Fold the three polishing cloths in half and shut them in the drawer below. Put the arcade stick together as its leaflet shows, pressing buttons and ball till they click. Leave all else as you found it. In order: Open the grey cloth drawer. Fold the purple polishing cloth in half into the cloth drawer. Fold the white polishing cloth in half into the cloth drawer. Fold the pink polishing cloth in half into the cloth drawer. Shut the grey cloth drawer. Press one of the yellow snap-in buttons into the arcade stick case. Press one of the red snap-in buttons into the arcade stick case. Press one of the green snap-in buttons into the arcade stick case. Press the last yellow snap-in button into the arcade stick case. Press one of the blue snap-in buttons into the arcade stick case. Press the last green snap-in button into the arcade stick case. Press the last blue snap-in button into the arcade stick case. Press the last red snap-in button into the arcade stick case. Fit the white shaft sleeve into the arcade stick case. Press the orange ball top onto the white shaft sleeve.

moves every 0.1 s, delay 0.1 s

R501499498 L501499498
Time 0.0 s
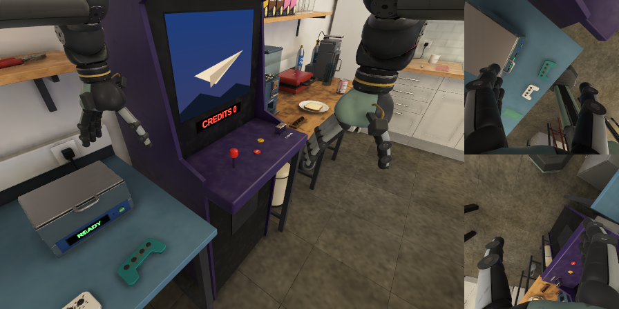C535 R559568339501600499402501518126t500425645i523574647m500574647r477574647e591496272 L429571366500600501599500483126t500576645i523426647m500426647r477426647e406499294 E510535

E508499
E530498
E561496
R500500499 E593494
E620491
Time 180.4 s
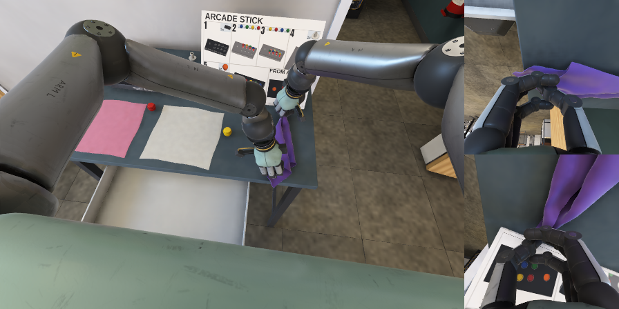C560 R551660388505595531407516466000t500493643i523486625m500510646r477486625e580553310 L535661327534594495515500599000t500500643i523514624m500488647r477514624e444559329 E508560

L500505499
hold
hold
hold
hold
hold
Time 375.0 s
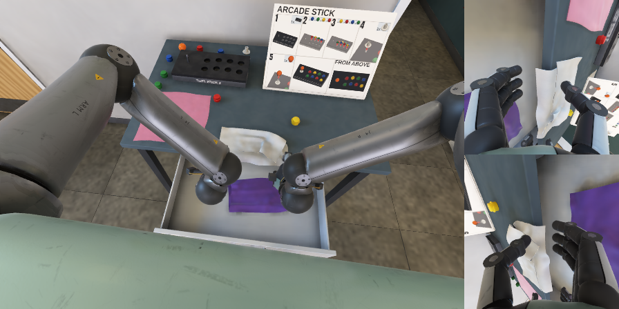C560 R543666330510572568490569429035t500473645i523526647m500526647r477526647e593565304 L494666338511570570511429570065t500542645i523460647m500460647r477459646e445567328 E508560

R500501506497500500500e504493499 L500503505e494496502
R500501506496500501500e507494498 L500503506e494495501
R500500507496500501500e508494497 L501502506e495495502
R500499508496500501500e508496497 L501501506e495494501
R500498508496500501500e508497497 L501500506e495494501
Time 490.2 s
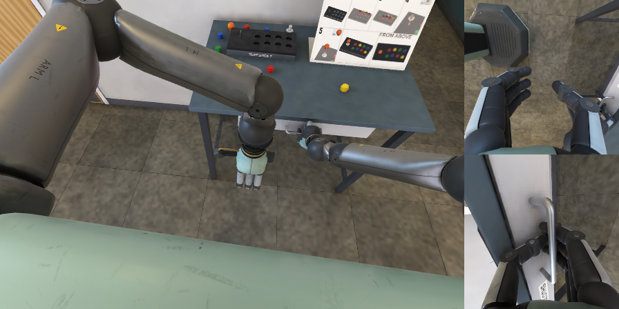C560 R576686384511561578491579439000t500500641i523505646m500513648r477507646e608588285 L513648317500600500515499599035t500527645i523475647m500475647r477475647e447546330 E508560

Rt500512492i500491495m500486493r500490495
R499499499t500508495i500495497m500489495r500494497
R499499496t500491502i500508500m500501498r500508501
R499498495t500478505i500520502m500511499r500516502
R499499493t500473505i500524502r500522502
R499499494t500476504i500518502m500513500r500517502
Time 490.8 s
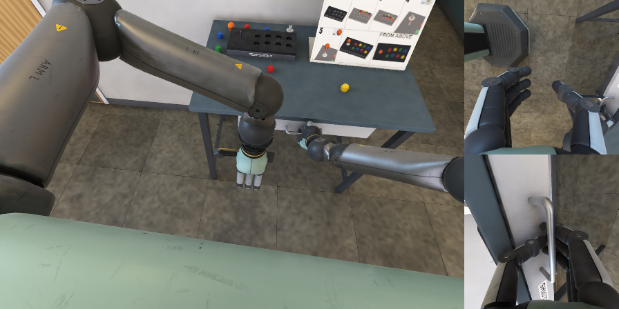C560 R576686383511561578491579439001t500496641i523509645m500514647r477510645e609588284 L513648317500600500515500599035t500527645i523475647m500475647r477475647e447546330 E508560

R498498496t500476503
R498498498t500478503
R499498499t500478503i500501500r500502500
R500496500t500479503
R500496501t500480503
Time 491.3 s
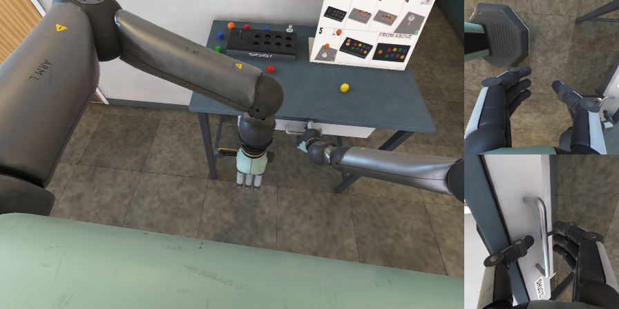C560 R575687380511562578492579439032t500477642i523527647m500527647r477526647e610588283 L513648317500600500515499599035t500527645i523475647m500475647r477475647e447546330 E508560

R500496502t500481503
R500496502t500481503
Rt500482503
hold
Rt500483503
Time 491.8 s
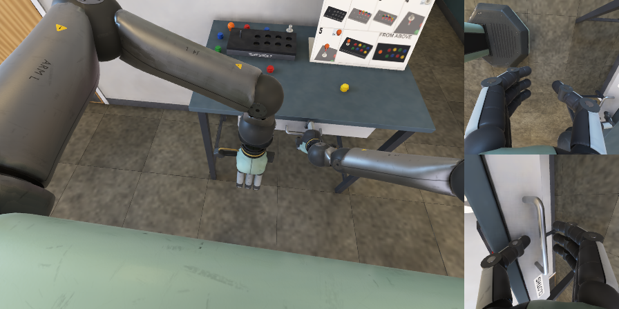C560 R575686379511562578492579439038t500471644i523527647m500527647r477527646e611588283 L513648317500600500515499599035t500527645i523475647m500475647r477475647e447546330 E508560

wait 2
R500493501
R499489494
R498486486
R496484479t500490502
R495480474496501501500t500495501
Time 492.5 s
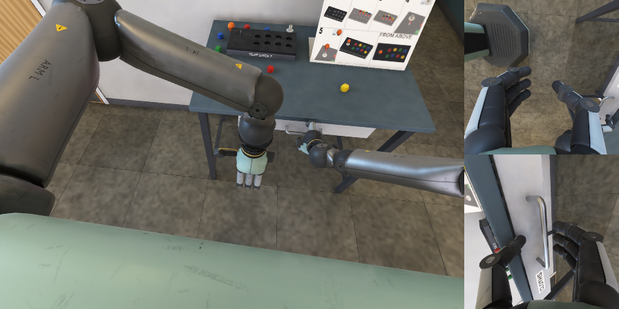C560 R575682374511561578491579439049t500460647i523527647m500527647r477527646e616585280 L513648317501600500515500599035t500527645i523475647m500475647r477475647e447546330 E508560

R496478471491500501500t500506500
R496476473487500502500t500513498
R496476475485500502500t500513498e514484492
R497476476485500502500e510483497
R497476476484500502500t500505499
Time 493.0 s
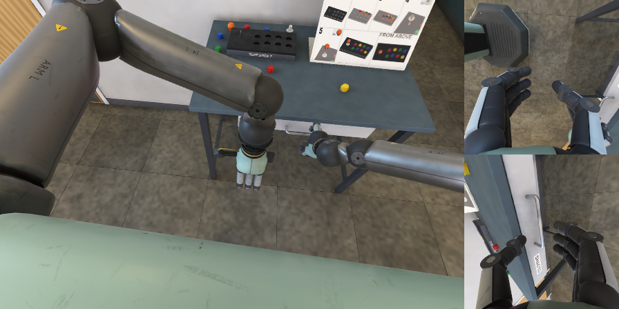C560 R573671362510574567489568427043t500466646i523527647m500527647r477527646e624578275 L513648317500600500515499599035t500527645i523475647m500475647r477475647e447547330 E508560

R497477473484500502500
R497477471484500502500
R497480468484500502500
R497481465484500502500
R497482463484500501500
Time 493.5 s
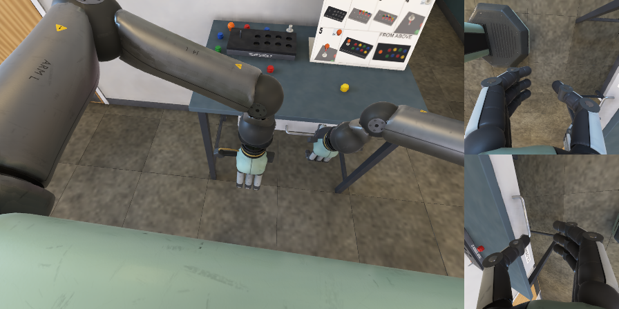C560 R571659347505589545487545412039t500471645i523527647m500527647r477527646e627570275 L513648317500600500515500599035t500527645i523475647m500475647r477475647e447546330 E508560

R496482461484500501500e501484506
R496483461484500502500e500478507
R497483460484501502500e500473507
R497484462485501501500e500470507
R497485466486500501500e499473506
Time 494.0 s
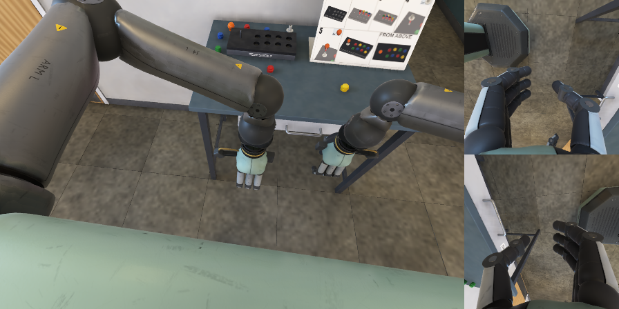C560 R570649324502599516486516402039t500471645i523527647m500527647r477527646e628556277 L513648317500600500515500599035t500527645i523475647m500475647r477475647e447546330 E508560

R497488472488500501500e499478504
R498491478491500501500e499481503
R498494486494500501500e499486503
R499497493e499493502
R499498498e500499502
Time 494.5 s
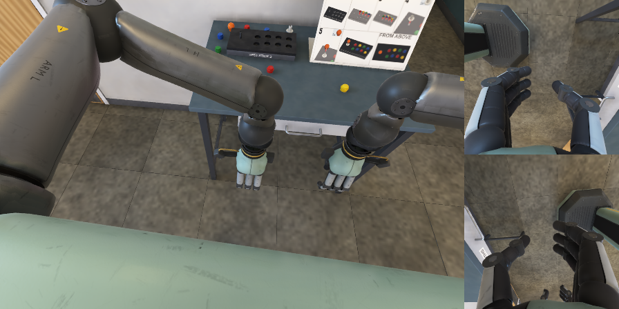C560 R569644313500600501485501401039t500471645i523527647m500527647r477527646e628548278 L513648317500600500515500599035t500527645i523475647m500475647r477475647e447547330 E508560

Re500502502
hold
hold
B502500500
B506498500
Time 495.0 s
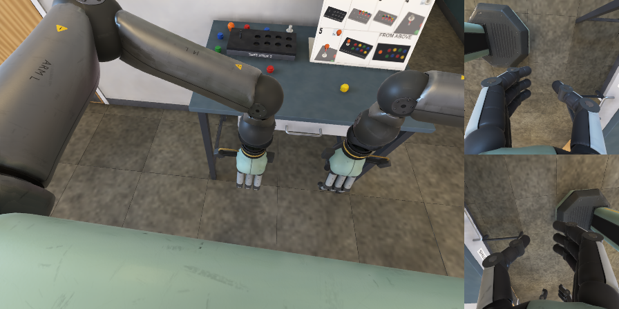C560 R569644312500600500485500401039t500471645i523527647m500527647r477527646e628548278 L513648317500600500515499599035t500527645i523475647m500475647r477475647e447547330 E508560

B512496500
B518495500
B524494500
B530492500
B535490499
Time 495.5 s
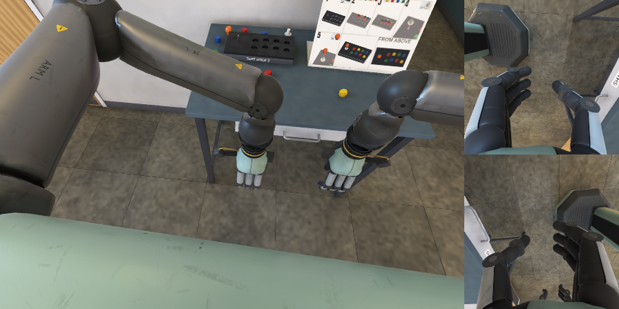C560 R569644313500600500485500401039t500471645i523527647m500527647r477527646e628548278 L513648317501600501515499599035t500527645i523475647m500475647r477475647e448547331 E508560

B539489499
B544487500
B547486500
B550486499
B553486499
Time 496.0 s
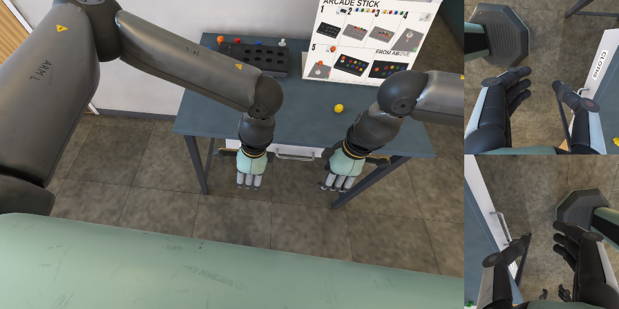C560 R569644313500600500485500401039t500471645i523527647m500527647r477527646e628548278 L513648317500600500515499599035t500527645i523475647m500475647r477475647e447547330 E508560

B555485500
B555484500
B557483499
B558483499
B556484499
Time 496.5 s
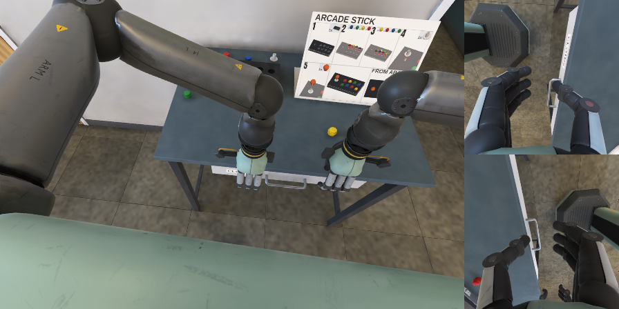C560 R569644313500600500485500401039t500471645i523527647m500527647r477527646e628548278 L513648317501600501515499599035t500527645i523475647m500475647r477475647e447547331 E508560

B554485499
B553486500
B550486500
B546487500
B544487499
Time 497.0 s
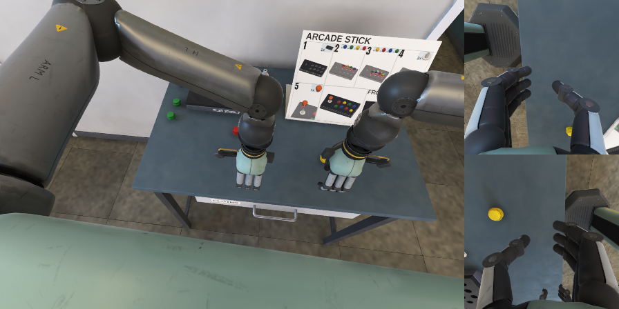C560 R569644312500600500485500401039t500471645i523527647m500527647r477527646e627548275 L513648317501600500515500599035t500527645i523475647m500475647r477475647e446547327 E508560

B540489499
B534490500
B529492500
B523494500
B518495500
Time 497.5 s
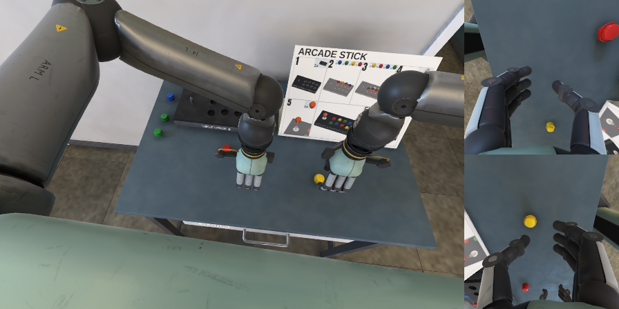C560 R569644312499600500485500401039t500471645i523527647m500527647r477527646e628548277 L513648316500600500515500599035t500527645i523475647m500475647r477475647e447547330 E508560

B512496500
B507498500
hold
hold
hold
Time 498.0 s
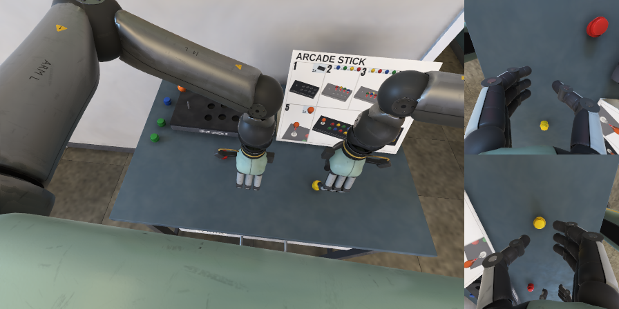C560 R569644312500600500485500401039t500471645i523527647m500527647r477527646e628548277 L513648317500600500515499599035t500527645i523475647m500475647r477475647e447547330 E508560

hold
hold
Lt500501500i500499500r500499500
Lt500508503i500486503m500492502r500488502
Lt500525505i500465502m500476504r500466503
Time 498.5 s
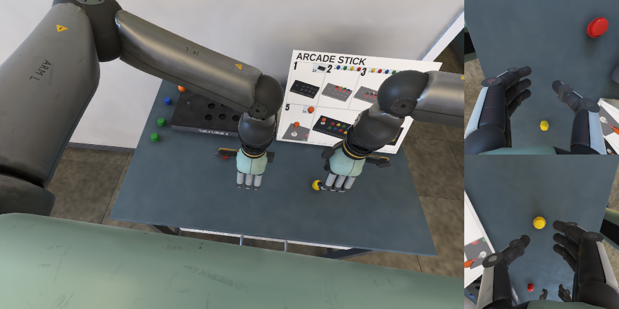C560 R569644312499600500485500401039t500471645i523527647m500527647r477527646e628548277 L513648317500600500515500599036t500528645i523474647m500474647r477474647e447547330 E508560

Lt500536503i500437490m500461502r500440492
Lt500539498i500443485m500460498r500438482
Li500462484m500473496r500457480
Lt500516496i500480487r500480487
Lt500510497m500496498r500492493
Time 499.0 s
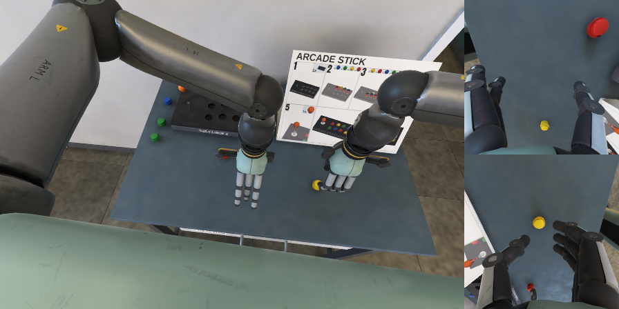C560 R569644312500600500485500401039t500471645i523527647m500527647r477527646e628548278 L513648317500600500515500599126t500570647i523404634m500427648r477403634e447547330 E508560

Lt500505498i500494495r500494494
Ri500501500r500501500 Lr500496496
Rt500492502i500514503m500508502r500514503 Lr500496496
Rt500477505i500538502m500523504r500538502 Li500499499
Rt500465503i500555494m500538502r500555494 Lr500496496
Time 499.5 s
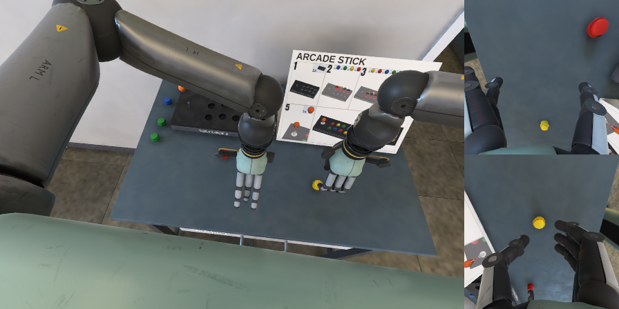C560 R569644312500600500485500401054t500464647i523541650m500536649r477541650e628548278 L513648317500600500515499599126t500575645i523398630m500426647r477400632e447547330 E508560

Rt500462498i500559481m500538498r500559481
hold
Rt500484496
Rt500490497i500509493m500504498r500509493
Rt500495498
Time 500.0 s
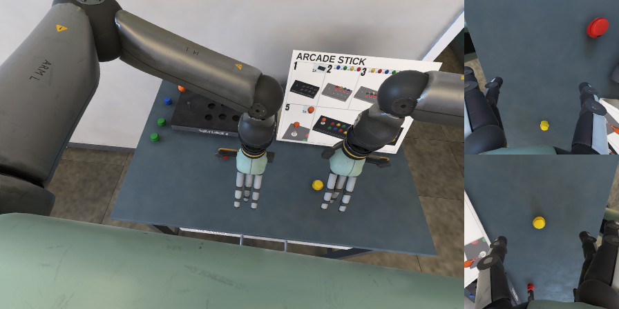C560 R569644312500600500485500401126t500428646i523599632m500573647r477599632e628548278 L513648317500600500515499599126t500575645i523397629m500426647r477401632e447547330 E508560

Rt500500499m500499499 L498499500t500498500m500502500r500497497
R499501500t500505500m500495500 L496500503t500495500m500506500
R499503501t500508500m500492500e497497503 L494500506t500491500m500509500
R498504501t500510500m500490500e496495505 L493501508t500490500m500510500
R498503501t500510500m500490500e498494504 L492501509t500490500m500510500
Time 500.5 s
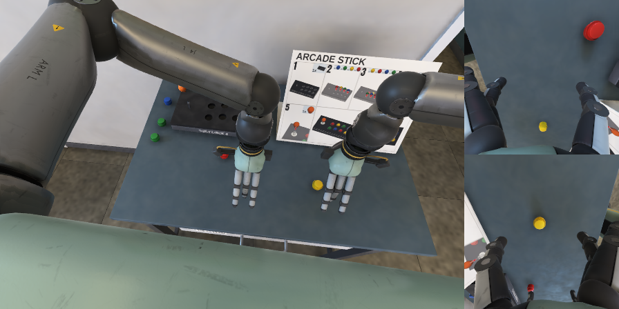C560 R569646313500600500486500401114t500433646i523603629m500565647r477603629e627547279 L511649320500600500515499599113t500567645i523397629m500436647r477401633e445547330 E508560

R499504501t500508500m500490500 L491501510t500492500m500510500
R499504501t500506500m500489500 L491500511t500493500m500511500
R499506501t500506499m500489500 L490501512t500494499m500511500
R499506501t500506499m500489500 L490501513t500494499m500511500
R499506501t500507499m500489500 L490501513t500493499m500511500
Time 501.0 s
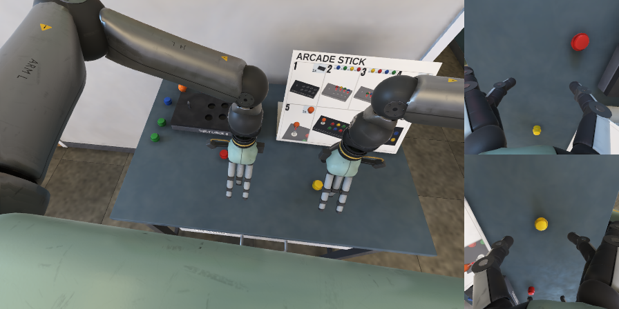C560 R569649314500600500485500401090t500442645i523603629m500550647r477603629e627547280 L507649325500600500515500599089t500557645i523397629m500450647r477401633e441546330 E508560

R499506501t500508500m500489500 L489501513t500492500m500512500
R499506500t500508500m500488500 L489501513t500492500m500512500
R499506499t500509500m500488500 L489501513t500491500m500512500
R499506499t500509500m500488500 L490501512t500491500m500512500
R499506499t500509500m500495500 L490501512t500491500m500505500
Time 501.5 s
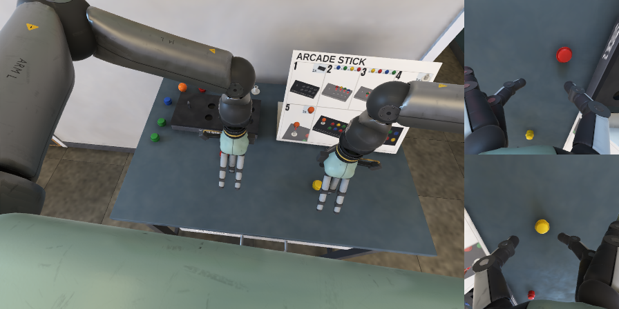C560 R569653314500600500485500401060t500454645i523603629m500532647r477603629e626550280 L501650334500600500515499599059t500546645i523397629m500469647r477401633e435546330 E508560

R499506499t500509500m500495500 L490501513t500491500m500505500
R499506499t500510500 L490502513t500490500
R499506499t500511500 L489502513t500489500
R500506499t500504500m500498500 L489502512t500499499m500503499
R500506499t500507498i500499501m500487496r500498502 L491502511t500492498i500503502m500513496r500498498
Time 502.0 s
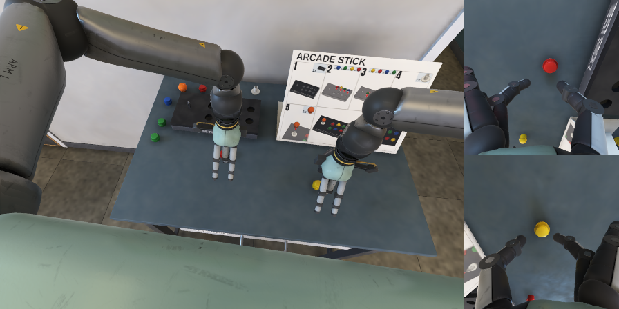C560 R569657314500600500486500401043t500466645i523603629m500527647r477603629e626552281 L496652341500600500515500599042t500533645i523397629m500474647r477401633e431546330 E508560

R499506499t500502500i500499500m500499500r500500499 L493504509t500498500i500501500m500499500r500496496
R499505499t500505500m500502500 L495506506t500496500i500499499m500497501r500496496
R500505499i500501499 L496508504t500499500m500497501
R500504499i500502498r500504496 L497509501t500497501m500497501r500498498
R499503499r500504496 L498509500m500498500
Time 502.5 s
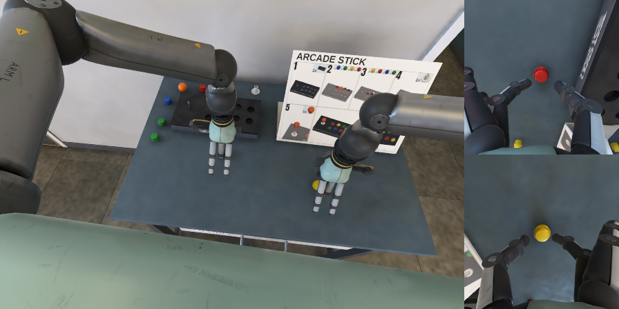C560 R569660314500600500485500401036t500471645i523599632m500525646r477599632e625553281 L494655345500600500515500599037t500530644i523397629m500476646r477402633e430548330 E508560

R499503500i500504496 L499508499
R499503500i500503497 L499508499t500499500r500497498
R499503499i500503498 L499507499
R499502499 L500506499r500496497
R499501499i500504496 L500505499r500495496
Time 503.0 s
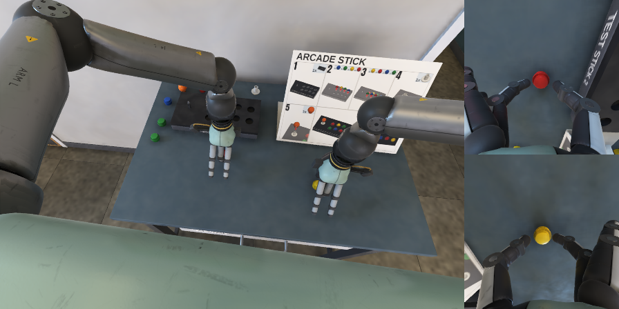C560 R569662314500600500486500401036t500472645i523600632m500526646r477599632e625555281 L493660345500600501515499599037t500528645i523397629m500474646r477401633e431551330 E508560

R500501499 L499504499
hold
hold
R499499499r500504497 Lt500499500
R498499498t500504500m500497500 L500498499t500496500m500503500
R497499498t500505500m500496500 Lt500495500m500505500
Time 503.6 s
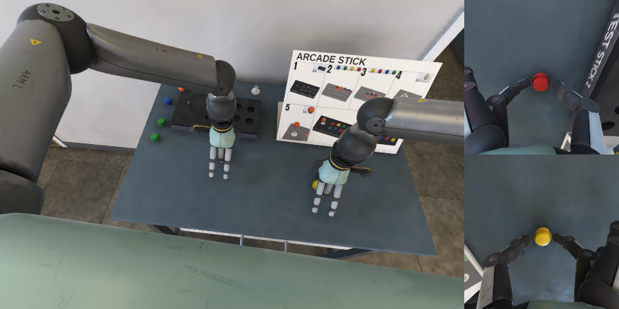C560 R569663314500600500485500401036t500472645i523603629m500526646r477600632e625555282 L493661345500600501515499599037t500528645i523397629m500474646r477397629e431552330 E508560

Rt500505500m500496500 Lt500495500
Rt500505500m500496500 Lt500495500m500504500
Rt500505500m500496500 Lt500495500m500504500
Rt500505500m500496500 Lt500495500m500504500
Rt500502499i500499501m500497499 Lt500495500m500505500
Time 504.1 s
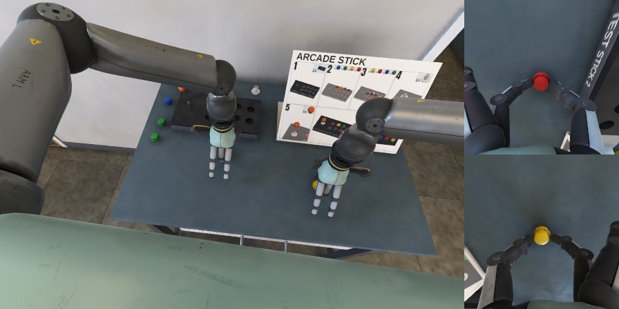C560 R569663314500600500486500401025t500478645i523603629m500521646r477603629e625555282 L494661345500600501515499599024t500521645i523397629m500480646r477397629e431552330 E508560

Rt500505498i500497503m500492497r500497502 L499499499t500498499m500503499
Ri500496504r500496504 Lt500495498i500504503m500508497r500503502
Rt500506498i500494505m500492498r500494505 Li500505505r500504504
R500498499r500494505 L499499499t500493498i500505504m500509497r500506505
R500495499 L499496499t500492498i500506505m500510497r500506505
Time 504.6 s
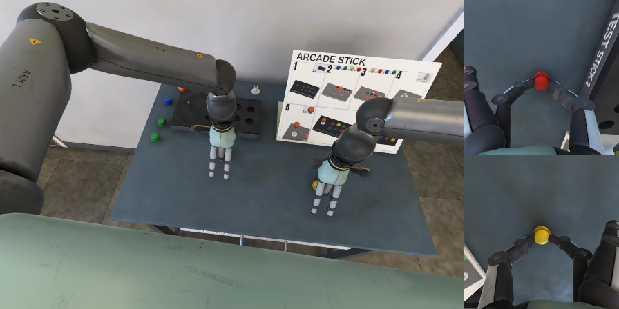C560 R569662314500600500486500401020t500480644i523598633m500518645r477598633e625555282 L494661345500600501515499599020t500519645i523400632m500481646r477400631e431552330 E508560

R499490499i500496503m500492498r500496503 L500491499t500492497i500506505m500511496r500506505
R498485499t500506498i500494504m500491497r500496502 L500487499t500491497i500507505m500513496r500506504
R497481498t500507498i500494504m500489496r500496503 L498484500m500514496e499488501
R493480496t500508498i500494504m500488496r500495503 L494484503t500490497i500503502m500515495
R487481492t500509497i500494504m500487495r500494504 L489485506t500489496i500504503m500516494r500505503
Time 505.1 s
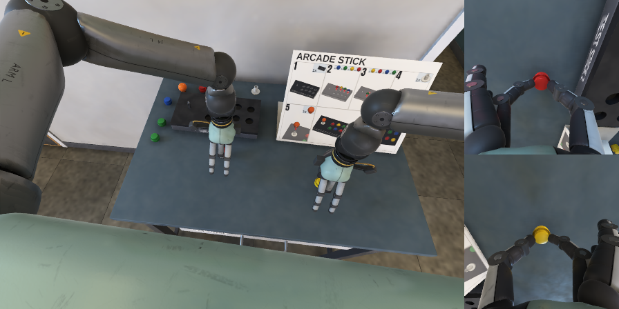C560 R567654313499600500485500401019t500481644i523590639m500518646r477591638e625551281 L493654346500600501515499599019t500518645i523410639m500482646r477409638e429547330 E508560

R480483489t500510497i500494503m500486495 L484487509t500488496i500506503m500518493r500507504
R475486487t500511496i500495503m500484494r500495503 L481489512t500487495i500505503m500519492r500507504
R474487486i500495502m500483493r500496502 L480491513i500503502r500507504
R475488486t500512496i500495502m500482493r500496502 L480491513i500505502r500506503
R478489486i500495502r500496502 L482492512i500504502r500505502
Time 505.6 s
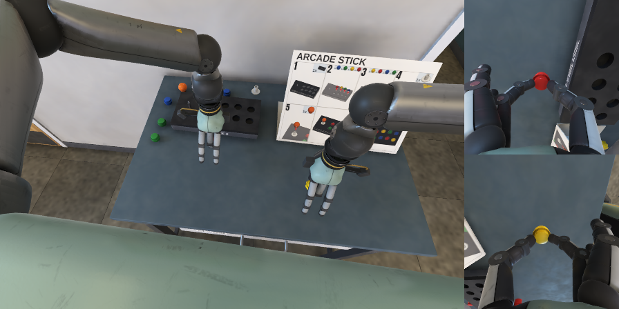C560 R557647308500600500485500401019t500481644i523582643m500518646r477584642e622549286 L484649352500600501515499599018t500518645i523414642m500482646r477417643e423544328 E508560

R480490488r500495502e482479516 L485494510
R485492491e483476514 L488494507i500503501r500502501
R489494493e488486509 L491495505
R494497495e495495504 L495497502
Re499498501
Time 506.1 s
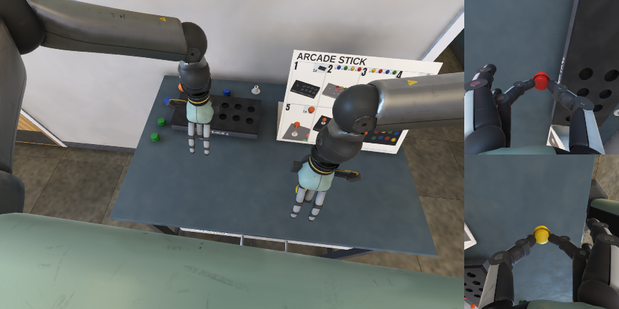C560 R548643303500600500485500401018t500482644i523579644m500518646r477579644e614541293 L478646356500600501515499599018t500518645i523421644m500482646r477422645e418541327 E508560

R500499499 L500499499
Rt500511496i500499501m500481492r500499501 Li500501501
hold
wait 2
L501500498
hold
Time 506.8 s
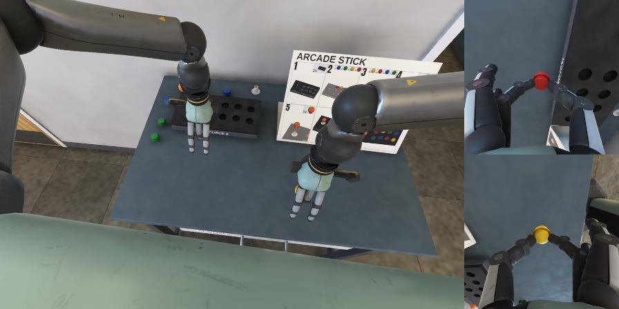C560 R548643303500600500485500401018t500482644i523578645m500518646r477578645e614541293 L477646356500600501515499599018t500518645i523422645m500482646r477422645e418541327 E508560

L500499499
hold
hold
B503500500
B510500500
B521500500
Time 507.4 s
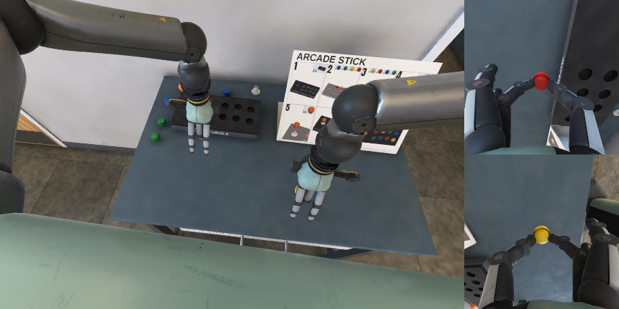C560 R548643303500600500485500401018t500482644i523578645m500518646r477578645e614541293 L478646357500600501515499599018t500518645i523422645m500482646r477422645e418541327 E508560

B531501500
B539501500
B544501500
B548501500
B546501500
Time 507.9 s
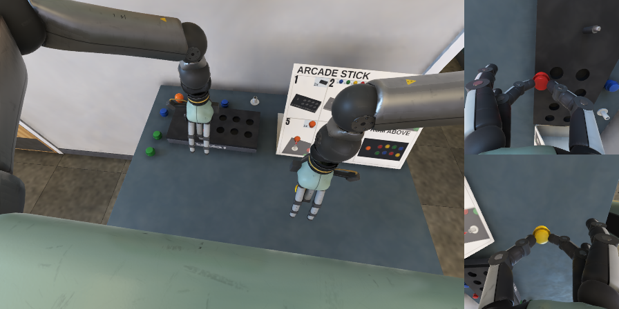C560 R548643303500600500485500401018t500482644i523578645m500518646r477578645e614541295 L478647357500600500515500599018t500518645i523422645m500482646r477422645e419542329 E508560

B543501500
B536501500
B529500500
B519500501
B509500501
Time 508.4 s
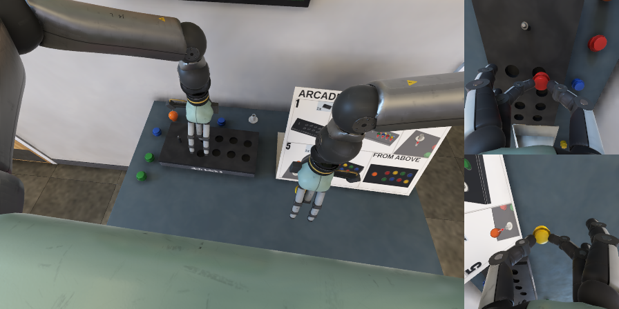C560 R548643302500600500485500401018t500482644i523578645m500518646r477578645e614541292 L478647356500600500515500599018t500518645i523422645m500482646r477422645e418541326 E508560

hold
hold
hold
hold
hold
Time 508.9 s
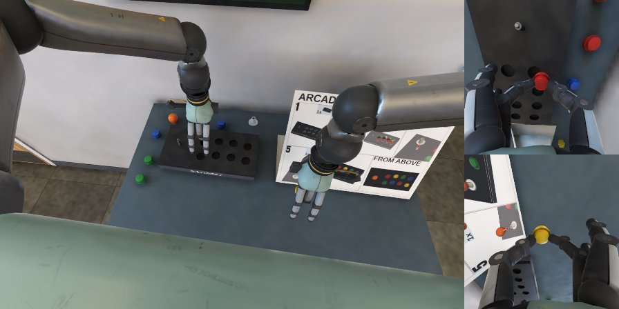C560 R548643303500600501485501401018t500482644i523578645m500518646r477578645e614541294 L478646356500600501515499599018t500518645i523422645m500482646r477422645e418541328 E508560

hold
Rt500510497m500480492
hold
hold
L499501497
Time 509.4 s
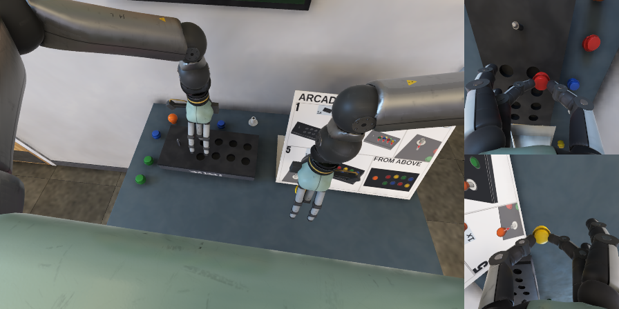C560 R548643303500600500485500401018t500481645i523578645m500517646r477578645e614541293 L478646356500600501515499599018t500518645i523422645m500482646r477422645e418541327 E508560

L498502494
L498503492
L498503491
L498503492
L498502493
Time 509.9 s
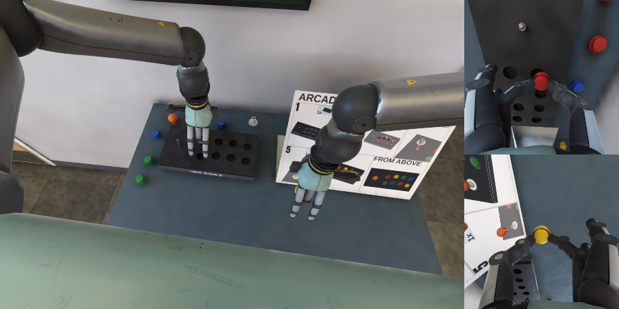C560 R548643303500600500485500401018t500481645i523578645m500517646r477578645e614541293 L477648354500600501515499599018t500518645i523422645m500482646r477422645e417542326 E508560

L499503496
L499503498
hold
hold
hold
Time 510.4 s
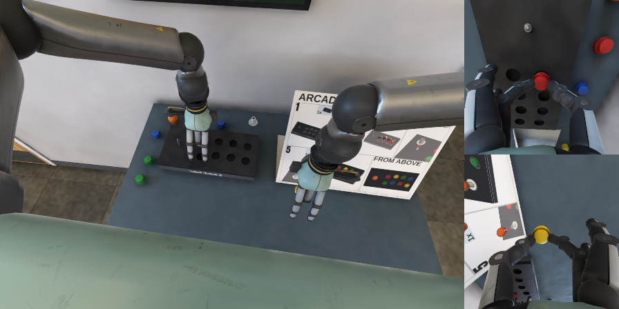C560 R548643303500600500485500401018t500481645i523578645m500517646r477578645e614541293 L476650352500600501515499599018t500518645i523422645m500482646r477422645e416543326 E508560

L500501499
L500502499
L500502499
L500502499
L500502499
L499502499
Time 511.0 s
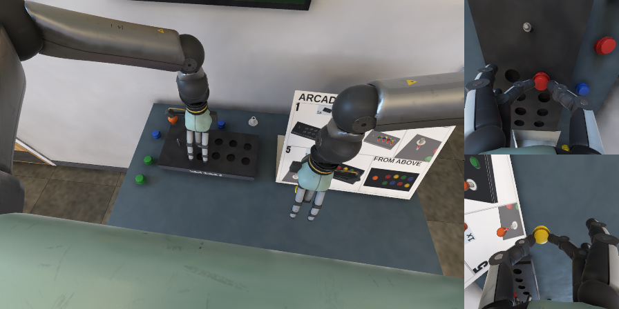C560 R548643303500600500485500401018t500481645i523578645m500517646r477578645e614541293 L477651352500600501515499599018t500518645i523422645m500482646r477422645e416544326 E508560

L499502499
L500502499
hold
hold
hold
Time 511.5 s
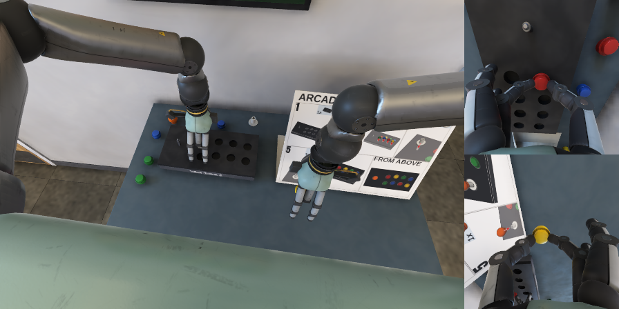C560 R548643303500600500485500401018t500481645i523578645m500517646r477578645e614541293 L476652352500600501515499599018t500518645i523422645m500482646r477422645e416545327 E508560

L500500499
L500502499
L499503499
L499503499
L500502499
L500503499
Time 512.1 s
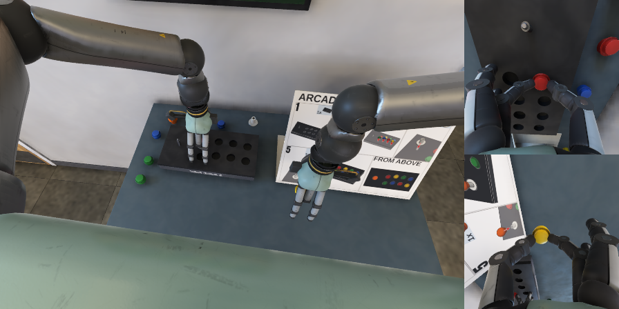C560 R548643303500600500485500401018t500481645i523578645m500517646r477578645e614541293 L476653352500600501515499599018t500518645i523422645m500482646r477422645e417546327 E508560

hold
L499504499
hold
hold
L499501499
